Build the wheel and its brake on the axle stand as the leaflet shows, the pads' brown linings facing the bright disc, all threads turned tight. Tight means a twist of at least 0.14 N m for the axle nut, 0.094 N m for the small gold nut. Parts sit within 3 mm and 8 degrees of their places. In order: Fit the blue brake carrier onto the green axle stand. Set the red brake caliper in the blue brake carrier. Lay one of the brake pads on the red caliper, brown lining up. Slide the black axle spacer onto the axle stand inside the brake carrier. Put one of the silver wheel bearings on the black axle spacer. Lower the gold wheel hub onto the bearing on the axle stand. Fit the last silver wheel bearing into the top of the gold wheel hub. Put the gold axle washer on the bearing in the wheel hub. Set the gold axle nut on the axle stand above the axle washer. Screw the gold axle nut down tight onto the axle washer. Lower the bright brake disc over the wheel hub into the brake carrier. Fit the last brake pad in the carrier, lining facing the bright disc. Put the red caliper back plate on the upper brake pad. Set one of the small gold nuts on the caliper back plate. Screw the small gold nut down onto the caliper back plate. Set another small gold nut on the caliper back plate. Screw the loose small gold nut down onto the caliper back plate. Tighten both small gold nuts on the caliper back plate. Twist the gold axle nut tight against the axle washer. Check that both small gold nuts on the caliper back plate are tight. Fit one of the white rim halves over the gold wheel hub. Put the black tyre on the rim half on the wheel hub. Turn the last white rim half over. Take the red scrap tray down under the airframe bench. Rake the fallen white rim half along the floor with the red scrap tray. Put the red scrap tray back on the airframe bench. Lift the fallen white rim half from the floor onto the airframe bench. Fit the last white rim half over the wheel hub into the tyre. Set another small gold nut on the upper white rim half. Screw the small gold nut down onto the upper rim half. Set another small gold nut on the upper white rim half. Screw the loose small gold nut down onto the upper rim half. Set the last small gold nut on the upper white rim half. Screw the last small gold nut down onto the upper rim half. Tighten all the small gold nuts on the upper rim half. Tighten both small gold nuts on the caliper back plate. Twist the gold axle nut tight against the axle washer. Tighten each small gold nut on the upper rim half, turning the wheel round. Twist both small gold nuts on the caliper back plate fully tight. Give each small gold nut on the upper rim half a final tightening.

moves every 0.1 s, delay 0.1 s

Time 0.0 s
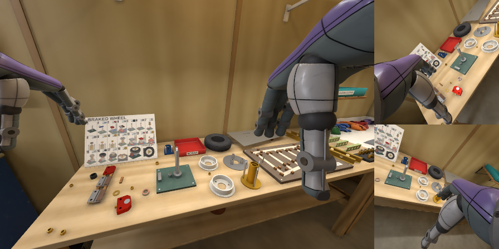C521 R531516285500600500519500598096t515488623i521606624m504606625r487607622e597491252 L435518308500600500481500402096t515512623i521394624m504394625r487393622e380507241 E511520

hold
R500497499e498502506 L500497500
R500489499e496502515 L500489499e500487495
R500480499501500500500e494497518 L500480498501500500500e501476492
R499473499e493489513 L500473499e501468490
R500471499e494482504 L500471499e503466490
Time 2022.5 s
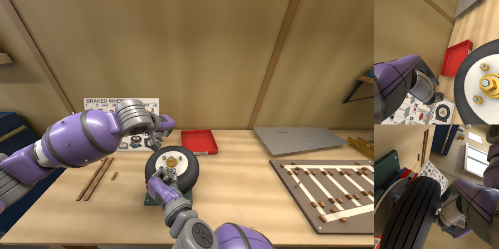C535 R486588316518525595402495520002t515534624i516557625m507545563r490543556e571599255 L478578349478592533435511425009t515470625i515436625m506456574r490460566e407553284 E500534

R499500500500509500500e482507497
R499500499500507500500
R500500499500505500500
hold
hold
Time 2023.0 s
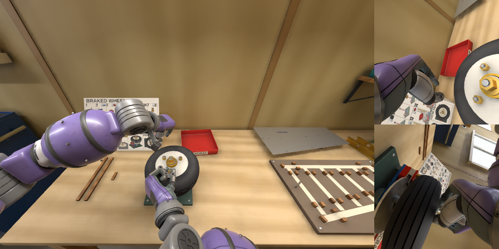C535 R486587316529525593405495531002t515534624i516557626m507545563r490543556e564601253 L478578349478592533435511425009t515470625i515436625m506456574r490460566e407553284 E500534

R500500500500502500500t504525490i504478491
R500501500500505500500
R499501500500507500500
R499500500500509500500i505477490
R499500501500508500500
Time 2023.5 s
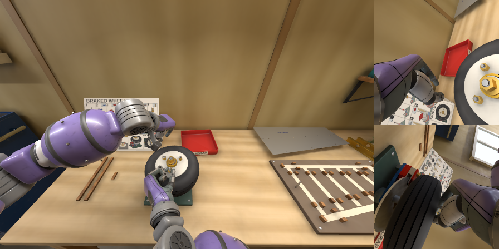C535 R486588316535525590408495538002t515535624i516557626m507545563r490543556e560602252 L478578349478592533435511425009t515470625i515436625m506456574r490460566e407553284 E500534

R500500501500506500500
R501501503t502516494i503483493
Rt502517493
Rt502516493i502486494m500500501
Rt500509497i502491496r500500501
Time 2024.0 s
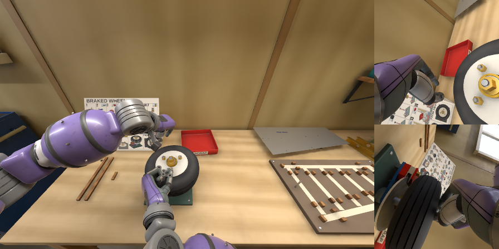C535 R486588316542525588410495544000t516540623i517552624m507545563r490543556e554604251 L478577349478592533435511425009t515470625i515436625m506456574r490460566e407553284 E500534

Rt500503499i501496498m500499503r500499502
R501500501t499502500i500497499m500499504r500499503
R500500499t499502499m500499504r500499503
R499499498m500499503r500499503
R498499498t500504499i501495499
Rt500505498i501495498r500500501
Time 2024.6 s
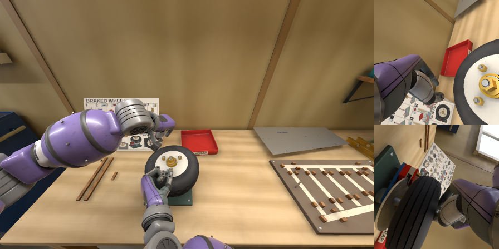C535 R485587314542525587410495544000t516540623i517551624m507543568r490541561e554604250 L478578349478592533435511425009t515470625i515436625m506456574r490460566e407553284 E500534

Rt500507498i501493497m500501499r500501499
R500500500t499501501i500500501m499500506r500499505
hold
Rt499495501i499505501
Rt500491500i498513500
Rt500491500i499511500
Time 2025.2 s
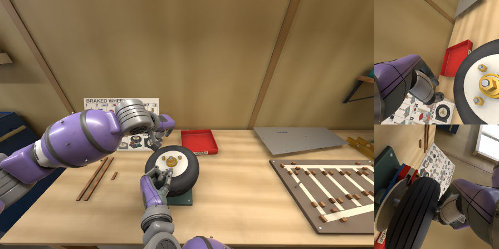C535 R485587314542525588410495544000t515539624i517553626m506543574r490540566e553604250 L478578349478592533435511425009t515470625i515436625m506456574r490460566e407553284 E500534

hold
Rt500498500i500502500
hold
hold
hold
R502500500500496500500
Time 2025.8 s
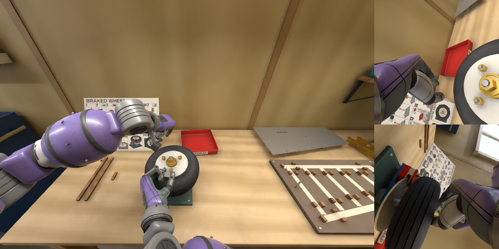C535 R485587314542525588410495544008t515530624i516563626m506543575r490540566e553604250 L478578349478592533435511425009t515470625i515436625m506456574r490460566e407553284 E500534

R504500500500490500500
R506500502500482500500e542489512
R508500503500476500500e556481517
R509500505500473500500e563473518
R508500505500474500500e558469517
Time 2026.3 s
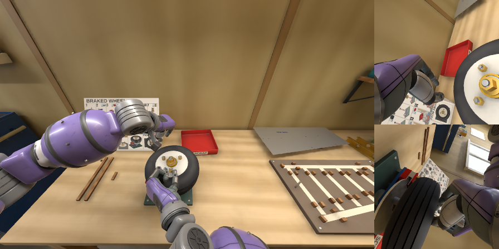C535 R487587315516524596402495517008t515530624i516563626m506543575r490540566e569600254 L478578349478592533435511425009t515470625i515436625m506456574r490460566e407553284 E500534

R506500504500479501500e544471513
R503500503500485501500
R501500502
R501500501500498500500
hold
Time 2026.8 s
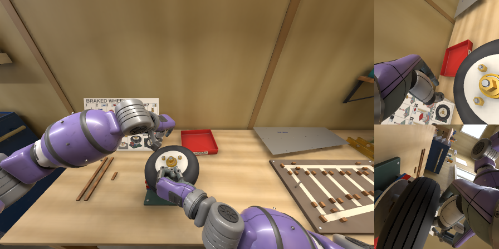C535 R488587317489524597401494491008t515530624i516563626m506543575r490540566e588588259 L478578349478592533435511425009t515470625i515436625m506456574r490460566e407553284 E500534

R500500500
hold
R499501500
hold
R499500500
R499500500
hold
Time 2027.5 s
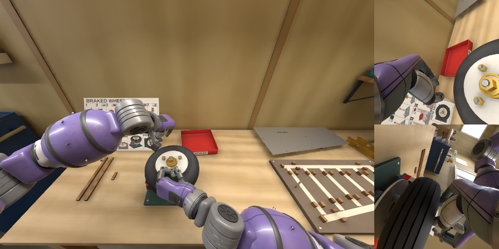C535 R487587317489524597401494491008t515530624i516563626m506543575r490540566e588588259 L478578349478592533435511425009t515470625i515436625m506456574r490460566e407553284 E500534

hold
Rt500503500i500496500
Rt500505500i500494500
Rt500505500i500494500
Rt500499500i501494500
Rt500502499i500496499
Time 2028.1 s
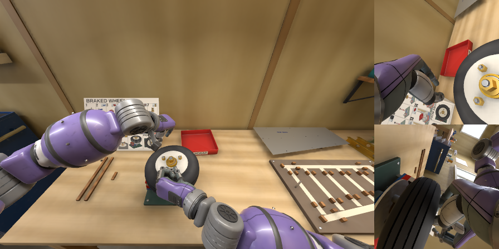C535 R487587317489524597401494491003t515533625i516559626m506543575r490540566e588588260 L478578349478592533435511425009t515470625i515436625m506456574r490460566e407553284 E500534

Rt500507498i501493497m500500498r500501499
Rt501512497i502490496m500500497r500500497
Rm500500497
Rt501511497m500500497r500500497
Rm500500497r500500497
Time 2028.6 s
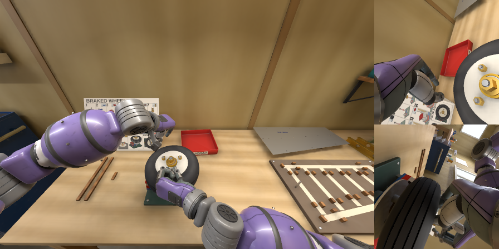C535 R487587317489524597401494491002t515534624i516557626m506544572r490540563e588588260 L478578349478592533435511425009t515470625i515436625m506456574r490460566e407553284 E500534

Rm500500497r500500497
hold
Rm500500497r500501497
Rt502513496i502487495
R500500500500501500500t502520493i503480492m500500497
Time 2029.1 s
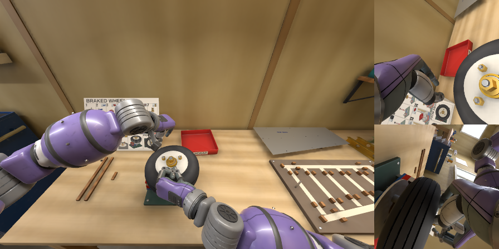C535 R487587317489524597401494491002t515534624i516557626m506544567r490541559e588588260 L478578349478592533435511425009t515470625i515436625m506456574r490460566e407553284 E500534

R499500500500503500500t503524490i504477489m500500497r500501499
R499500500500505500500t503524490i504476489r500501499
R498500499500507500500m500501498r500501499
R498500499500510500500r500501499
R498500500500511500500
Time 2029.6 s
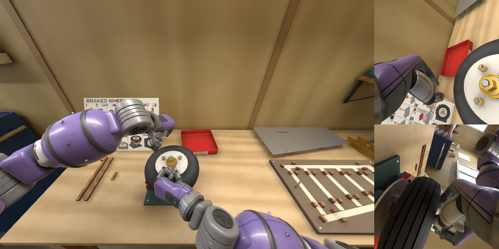C535 R487587317498524597400494499001t515535624i517556626m506545564r490542557e585591258 L478578349478592533435511425009t515470625i515436625m506456574r490460566e407553284 E500534

R498500500500510500500
R498501500500509499500
R499500500500507499500
R499500500500505500500
R500500500500503500500
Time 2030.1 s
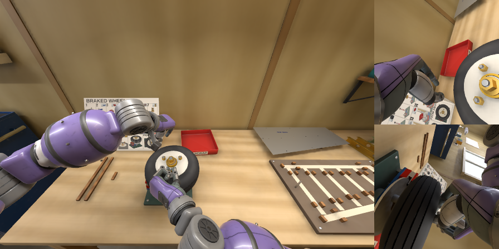C535 R487587317513524596401495514001t515534624i517556625m506545563r490543556e575597256 L478578349478592533435511425009t515470625i515436625m506456574r490460566e407553284 E500534

hold
hold
R500501500500502500500t504525490
R500501500500504500500
R499500500500506500500t504526489
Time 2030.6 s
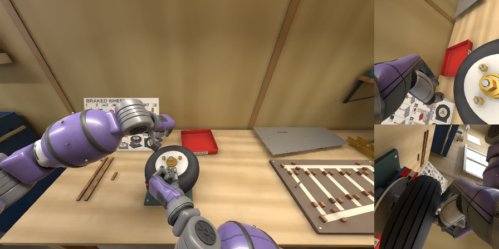C535 R487587317515524596402494517001t515534624i517556625m506545563r490543556e573598255 L478578349478592533435511425009t515470625i515436625m506456574r490460566e407553284 E500534

R499500500499508500500
R499500500499507500500
R500500500500506500500
hold
hold
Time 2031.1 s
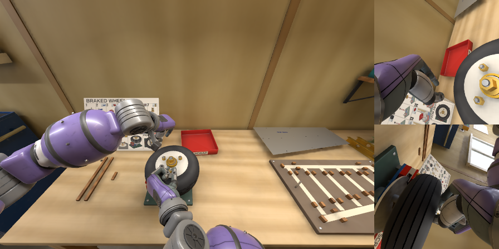C535 R487587317526524593404494528000t515536624i517556626m506545563r490543556e566601253 L478578349478592533435511425009t515470625i515436625m506456574r490460566e407553284 E500534

R499500498t505524490i504475488
hold
Rt504518494i503481492
Rt501506498i502493498
R500500498t500499500i501501500
R500500499i499501500
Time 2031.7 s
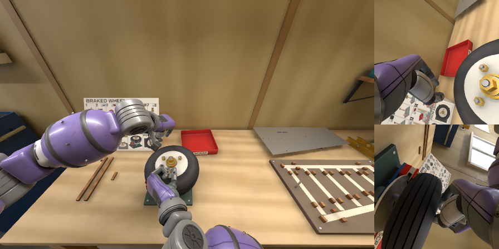C535 R487587317526524593404494528001t516535624i518557626m506545563r490543556e565601253 L478578349478592533435511425009t515470625i515436625m506456574r490460566e407553284 E500534

Rt500499500i500501500
R499499499t500498499i500501499
Rt500497499i500503499
Rt500497499
Rt500498500
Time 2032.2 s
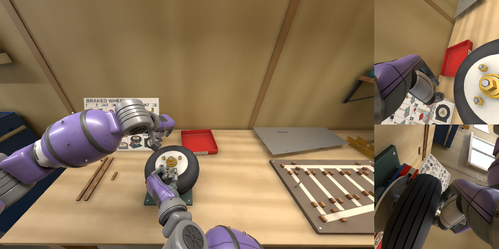C535 R487587317526524593404494528006t515532623i517561625m506545563r490543556e566601253 L478578349478592533435511425009t515470625i515436625m506456574r490460566e407553284 E500534

Rt500500501i499502500m500499504r500499504
Rt500500501m500500506r500498506
R499499499r500498507
R496498491500499498500i499500500m500500502r500499505e496500502
R491497485499498496500m500500502r500500503
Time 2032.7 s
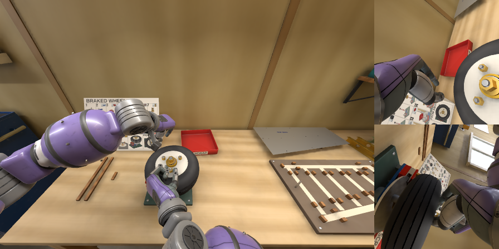C535 R487587317526524593404494528009t515530624i516564625m506545569r490541563e565601253 L478578349478592533435511425009t515470625i515436625m506456574r490460566e407553284 E500534

R483496488498495492500m500500502r500500502
R479496496497493488500m500500502
R485502500498494490500m500500502
R493507501m500500502
R498507500499499499500m500500502
